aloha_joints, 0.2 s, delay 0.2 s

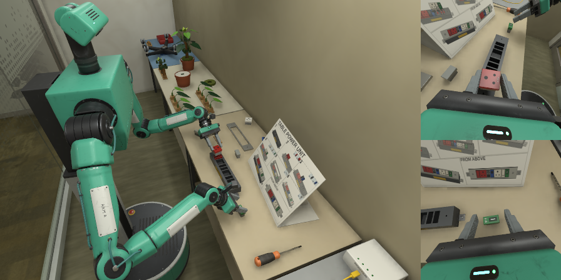R joints 2 45 -26 114 -158 51 28, 556 -292 80, 69 17 -70, 24 -97 0, 60. L joints 4 10 -11 109 54 -77 129, 520 73 106, 27 -75 -60, -94 -35 1, 43. Torso joints 734. Base. Camera 362 -911 942, 10 78 -62, 99 -16 -4
[0.073, 0.180, -0.198, 1.894, 0.944, -1.351, 2.243, 0.39, 0.036, 0.788, -0.446, 1.997, -2.764, 0.882, 0.486, 0.55, 0.734, 0.000, 0.000, 0.000]

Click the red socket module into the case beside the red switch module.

[0.167, 0.157, -0.279, 1.753, 1.009, -1.386, 2.120, 0.30, 0.034, 0.789, -0.445, 1.998, -2.765, 0.881, 0.487, 0.55, 0.734, 0.000, 0.000, 0.000]
